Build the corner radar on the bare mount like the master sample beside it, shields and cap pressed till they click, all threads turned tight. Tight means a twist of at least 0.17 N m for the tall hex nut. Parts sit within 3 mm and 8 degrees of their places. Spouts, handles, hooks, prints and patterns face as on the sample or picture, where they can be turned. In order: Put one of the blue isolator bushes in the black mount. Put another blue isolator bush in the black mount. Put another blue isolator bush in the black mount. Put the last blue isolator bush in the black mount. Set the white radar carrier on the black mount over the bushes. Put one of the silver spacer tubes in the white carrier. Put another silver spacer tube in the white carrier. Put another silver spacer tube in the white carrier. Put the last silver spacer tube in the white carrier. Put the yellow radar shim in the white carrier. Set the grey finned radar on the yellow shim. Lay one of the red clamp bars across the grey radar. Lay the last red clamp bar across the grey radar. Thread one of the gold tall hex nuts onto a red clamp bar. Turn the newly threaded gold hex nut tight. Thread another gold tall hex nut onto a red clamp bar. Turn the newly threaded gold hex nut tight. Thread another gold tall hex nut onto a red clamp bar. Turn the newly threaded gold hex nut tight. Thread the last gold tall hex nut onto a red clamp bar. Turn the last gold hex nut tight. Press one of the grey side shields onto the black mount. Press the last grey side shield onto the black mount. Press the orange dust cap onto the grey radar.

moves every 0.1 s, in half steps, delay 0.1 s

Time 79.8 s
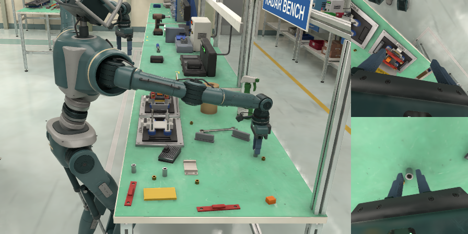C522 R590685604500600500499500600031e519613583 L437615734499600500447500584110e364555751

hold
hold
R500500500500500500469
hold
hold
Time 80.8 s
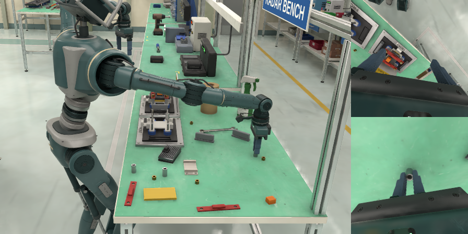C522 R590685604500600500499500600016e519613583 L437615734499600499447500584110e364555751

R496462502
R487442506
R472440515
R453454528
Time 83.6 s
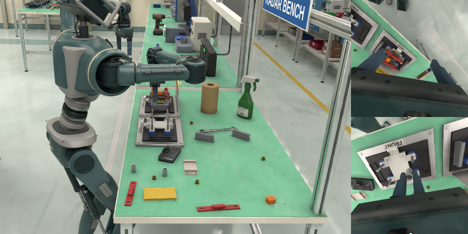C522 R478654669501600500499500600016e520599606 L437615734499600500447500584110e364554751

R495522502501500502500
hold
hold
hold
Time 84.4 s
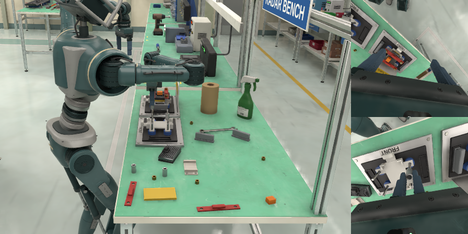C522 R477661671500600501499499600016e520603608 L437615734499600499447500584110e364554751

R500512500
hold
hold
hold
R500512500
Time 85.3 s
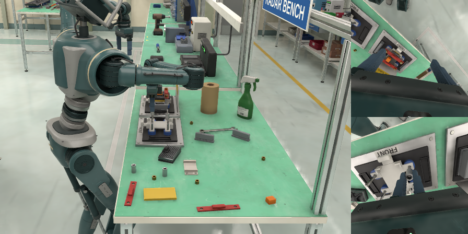C522 R477670671501600501499499600016e519608608 L437615734499600499447500584110e364554751

R500526500
R500512500
hold
hold
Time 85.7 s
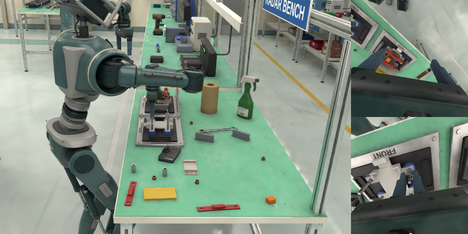C522 R477674671501600501499499600016e519610608 L437615734500600500447500584110e364554751

hold
R500502500
R500504500
hold
hold
R500504500500500500515
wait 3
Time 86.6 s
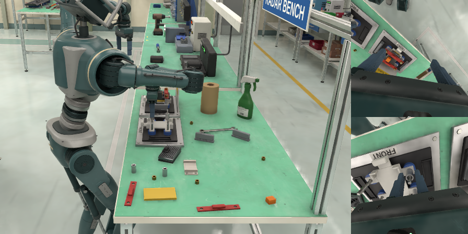C522 R477675671501600501499499600031e519610608 L437615734499600499447500584110e364555751

R500492500
R500480500
R500460500
R501442497
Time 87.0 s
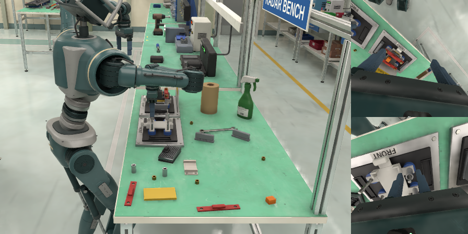C522 R477672671500600501499499600031e519608608 L437615734499600499447500584110e364554751

R509436487
R520448467
R531468448
R543488434
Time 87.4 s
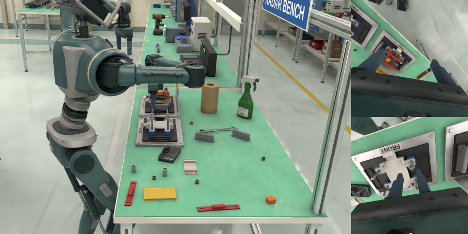C522 R480660666501600501499499600031e521602599 L437615734499600499447500584110e364555751

R549500423498500501500e498490400
R553504414
R556506411
R556506411
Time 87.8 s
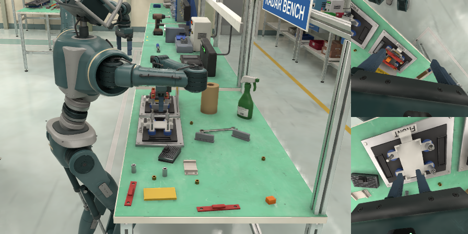C522 R491659649500600501499499600031e518601575 L437615734500600499447500584110e364555751

R556506411
R556506411
R556506411
R555506413
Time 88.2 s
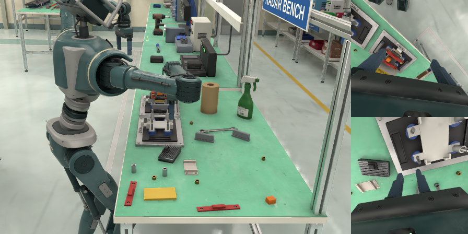C522 R503661630500600501499499600031e508602551 L437615734500600499447500584110e364555751

R551510420
R547516428
R537532441
R525552462
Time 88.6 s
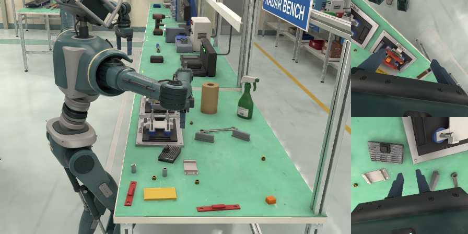C522 R514664613500600501499499600031e497602538 L437615734500600499447500584110e364555751

R513556481
R505544491
R501524497500500500500
R500510500
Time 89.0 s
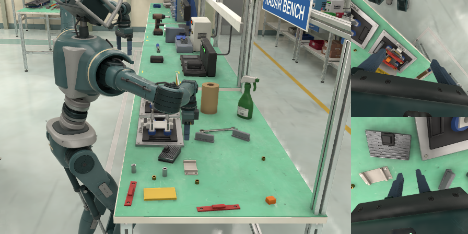C522 R517674609500600500499500600031e496604537 L437615734499600499447500584110e364555751

hold
hold
hold
B497500500
B488499500
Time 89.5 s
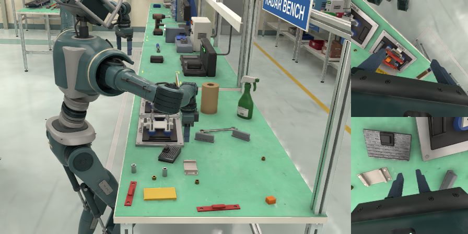C522 R517675609500600500499500600031e496604537 L437615734499600499447500584110e364555751

B476498500
B463497500
R497498499 B452497500
B444496500
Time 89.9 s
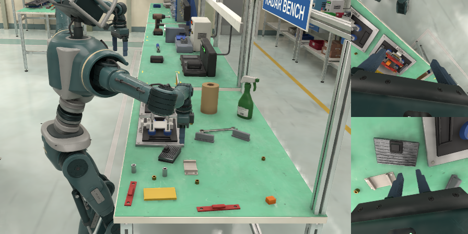C522 R507675602500600500499500600031e484604529 L428615727499600499447500584110e353555743

B439496500
B436496500
B436496500
B438496500
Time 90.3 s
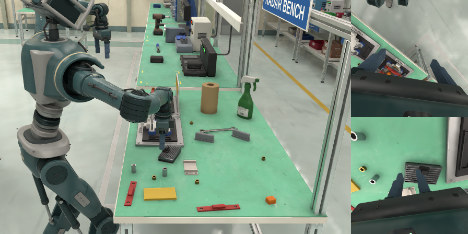C522 R486675587500600500499500600031e463604513 L406615712499600500447500585110e331555727

B442496499
B451496499
B460497500
B472498500
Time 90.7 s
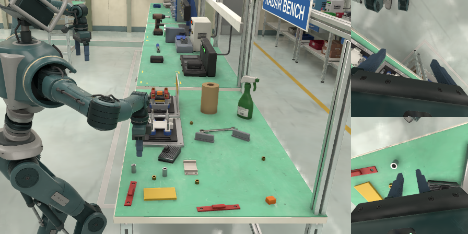C522 R467674573500600501499499600031e445604500 L387615698500600500447500585110e313555714

B484499500
hold
hold
hold
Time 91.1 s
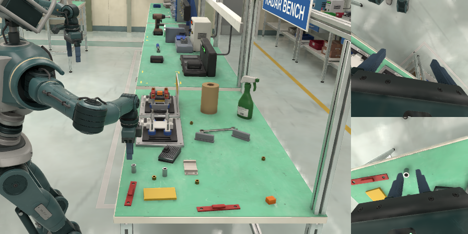C522 R462675569500600501499499600031e441604498 L382615694500600500447500585110e310555712

hold
hold
hold
hold
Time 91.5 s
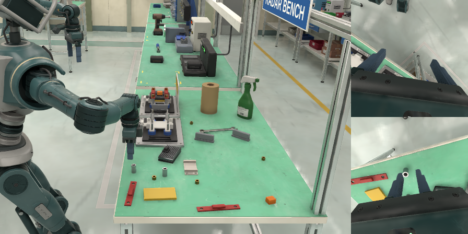C522 R462675570500600500499500600031e442604498 L383615694500600499447500585110e310555712

R506510493
R511520486
R513530481
R514538483
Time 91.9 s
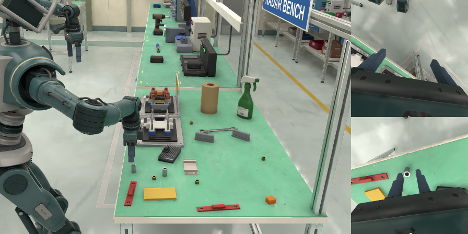C522 R464678567500600500499500600031e441604497 L383615694499600500447500585110e310555712

R510536489
R503530497
R500516500
R500506500
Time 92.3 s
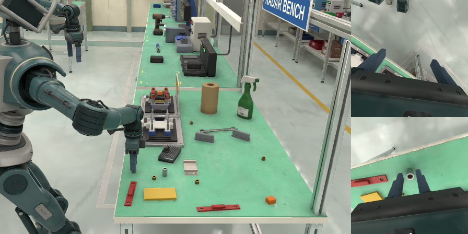C522 R465685566500600500499500600031e441605498 L383615694499600500447500585110e310555712

hold
hold
R500498500500500500469
hold
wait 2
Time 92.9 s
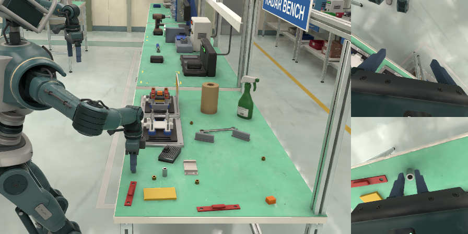C522 R465685566500600500499500600017e441605498 L383615694499600500447500585110e310555712

hold
hold
hold
R500488500
R500472500
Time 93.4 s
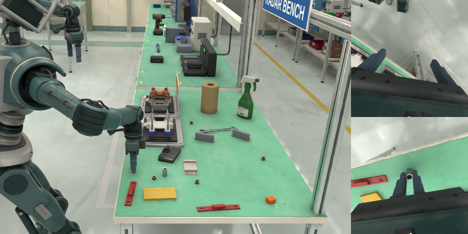C522 R465684566500600500499500600016e441605497 L383615694499600500447500585110e310555712

R501450502
R501436506
R505436526
R509446549
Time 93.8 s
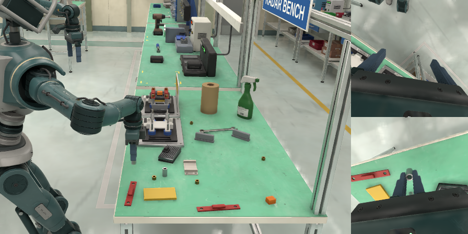C522 R466672568500600501499499600016e441603497 L383615694500600500447500585110e310555712

R514462570
R517478587
R519484599e567502588
R519486605e561496591
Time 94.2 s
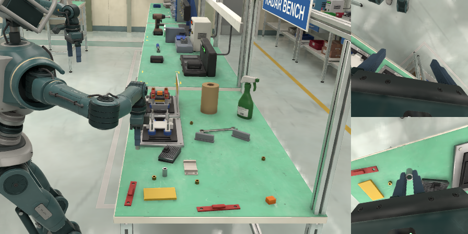C522 R469665586500600500499500600016e453604511 L383615694499600500447500585110e310555712

R520486607
R520486607
R520484607
R520484607
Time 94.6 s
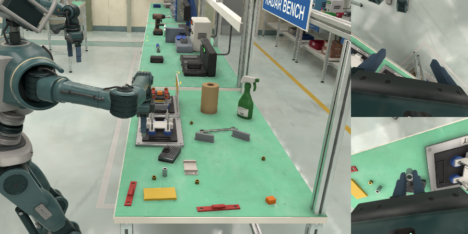C522 R473662609500600500499500600016e463604533 L383615694499600500447500585110e310554712

R520486607
R520486607
R519486599
R516486589
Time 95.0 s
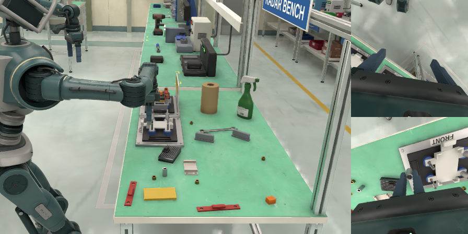C522 R477659631499600500499500600016e466603556 L383615694499600500447500585110e310554712

R512490565
R508494538
R505498515
R502500504
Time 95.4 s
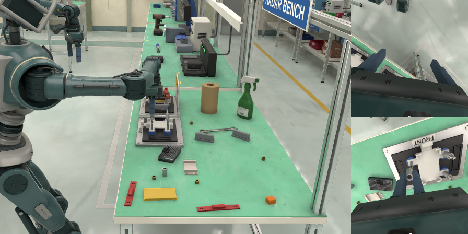C522 R478658641500600500499500600016e465603566 L383615694499600500447500585110e310555712

hold
hold
R501506502
R500512504
R498516505
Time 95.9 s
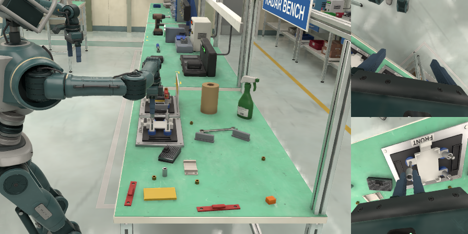C522 R478659641500600500499500600016e465603566 L383615694499600500447500585110e310555712

R497518503
R499516503
R501512502
hold
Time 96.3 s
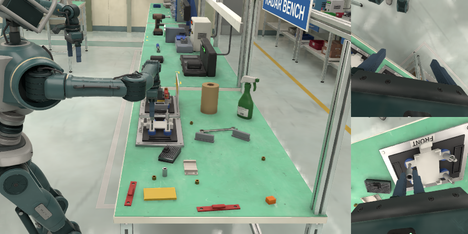C522 R478662642500600500499500600016e465605567 L383615694499600499447500585110e310555712

R500502500
hold
hold
R500512500
R502528499
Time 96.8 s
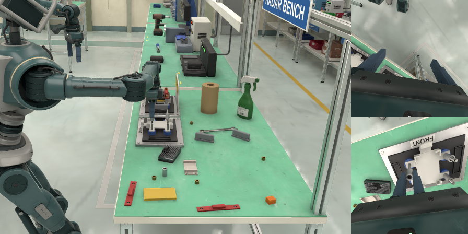C522 R478663642500600501499499600016e465605567 L383615694499600499447500585110e310555712

R500544500
R500552500
R500544500
R500528500
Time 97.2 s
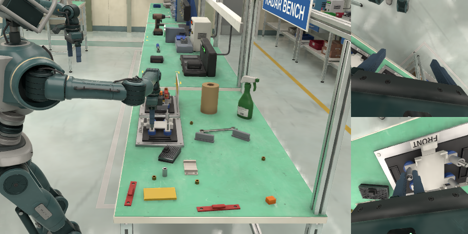C522 R478673642500600500499500600016e465610567 L383615694499600499447500585110e310555712

hold
R500504500
hold
hold
R500504500500500500515
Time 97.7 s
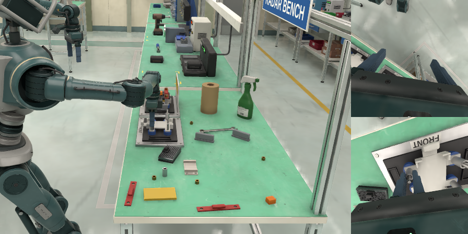C522 R478674642500600500499500600016e465610567 L383615694500600500447500585110e310555712

hold
hold
hold
R500492500
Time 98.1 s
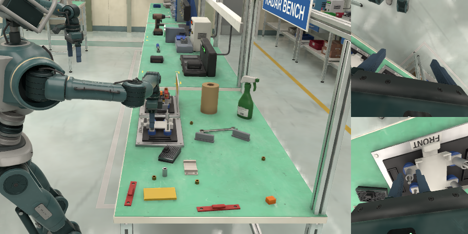C522 R478674642500600500499500600031e465611567 L383615694499600499447500585110e310555712

R500478500
R501458497
R502440495
R504440480
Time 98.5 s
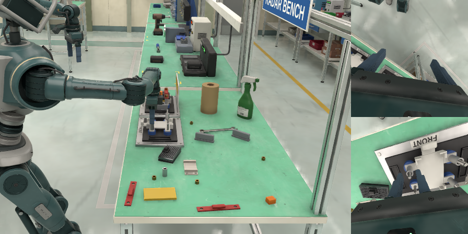C522 R478666642500600501499499600031e465607566 L383615694499600499447500585110e310555712

R510456458
R514482434
R517504417e503492420
R519518406
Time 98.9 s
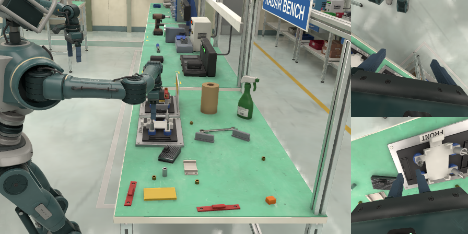C522 R481661629500600501499499600031e466604554 L383615694500600499447500585110e310555712

R520522399
R521524396
R524524393
R523522395
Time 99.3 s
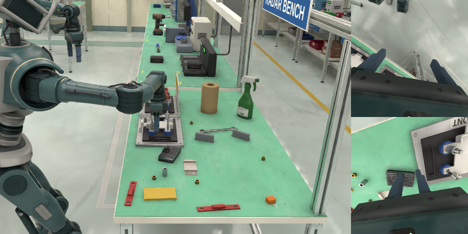C522 R486666607500600501499499600031e463605534 L383615694500600499447500585110e310555711

R524524393
R524524393
R522524393
R522522398
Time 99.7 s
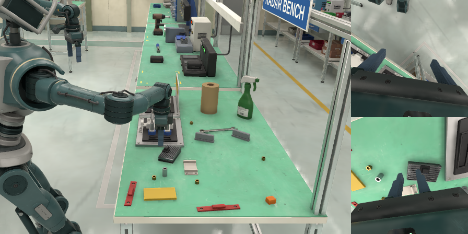C522 R491671584500600501499499600031e456606517 L383615694500600499447500585110e310555711

R521520405
R516516425e474492461
R512510449
R505506473
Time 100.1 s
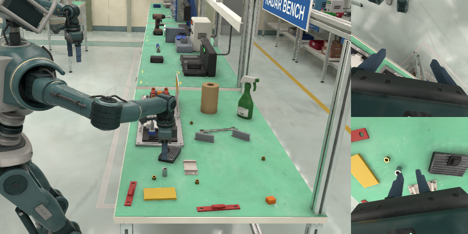C522 R495674568500600501499499600031e450605507 L383615694499600500447500585110e310554712

hold
hold
R501500502
hold
R500504496
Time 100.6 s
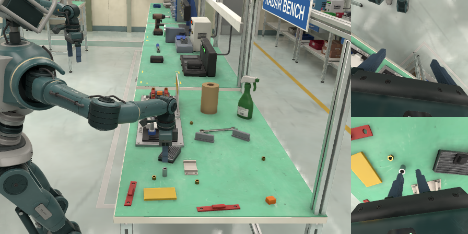C522 R495675566500600500499500600031e450605507 L383615694499600499447500585110e310555712

R500512485
R500524476
R501534473
R500538480
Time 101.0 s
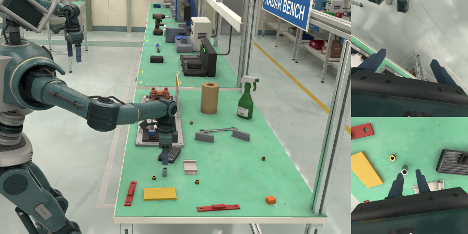C522 R495678563500600500499500600031e448606505 L383615694499600499447500585110e310555712

R500534489
R501522497
R500510500
hold
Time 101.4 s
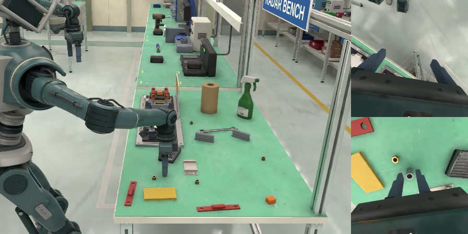C522 R495685561500600500499500600031e448607505 L383615694499600499447500585110e310555712

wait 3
R501500502
hold
R501500502
hold
hold
R500500500500500500469
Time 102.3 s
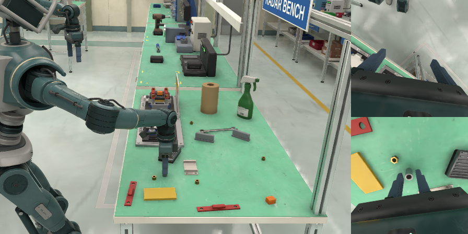C522 R495685561500600500499500600031e448607505 L383615694499600500447500585110e310555712

hold
hold
hold
hold
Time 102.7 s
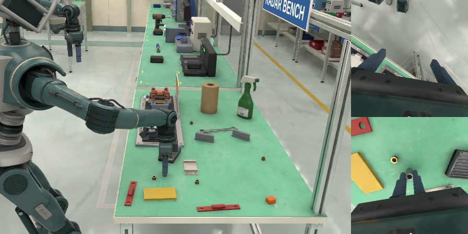C522 R495685561500600500499500600016e448607505 L383615694499600500447500585110e310555712

hold
R500492500
R500480500
R502462504
R501444513
R501442532
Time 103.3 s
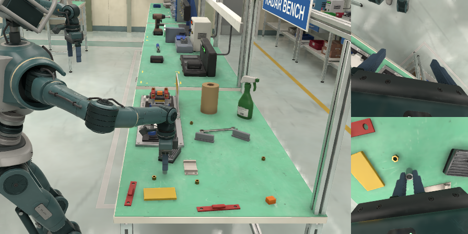C522 R495679562500600500499500600016e448605505 L383615694499600500447500585110e310555712

R501452556
R501468579
R501478594
R501480605e545498574
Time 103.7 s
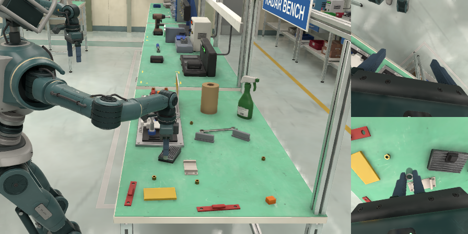C522 R495670575500600500499500600016e455605514 L383615694499600500447500585110e310555712

R503480608e545492585
R501480609
R501480609
R502480611
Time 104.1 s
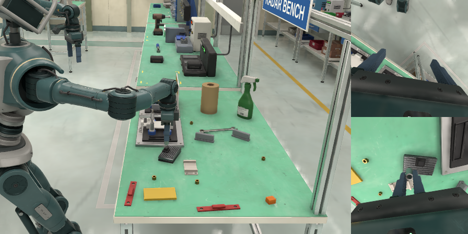C522 R496665598500600500499500600016e463604532 L383615694500600500447500585110e310555711

R503482608
R503480608
R503480608
R503482604
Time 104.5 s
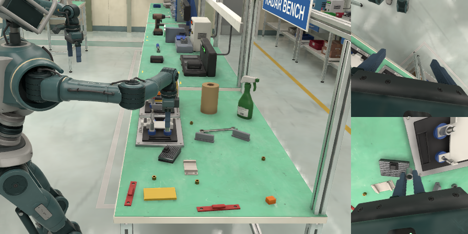C522 R496661622500600500499500600016e466603554 L383615694499600500447500585110e310555711

R503484598
R502486576
R502490552
R502494528
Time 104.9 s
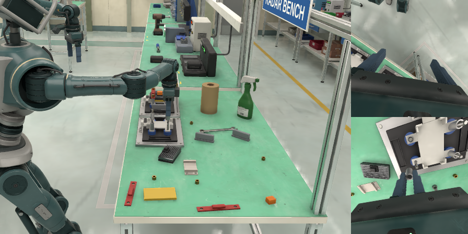C522 R496658640500600500499500600016e464602572 L383615695499600500447500585110e310555711

hold
hold
hold
hold
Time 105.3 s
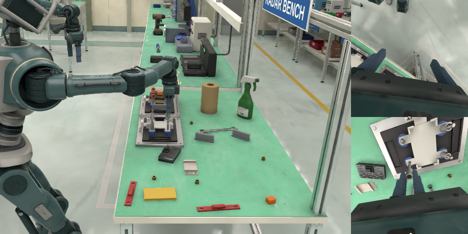C522 R496657642500600500499500600016e464602573 L383615694499600500447500585110e310555711

hold
R500502500
hold
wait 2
R500510500
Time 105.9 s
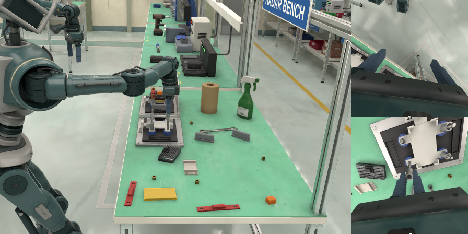C522 R496658642500600500499500600016e464602573 L383615694499600499447500585110e310555711

R500520500
R500524500
R498520501
R498512501
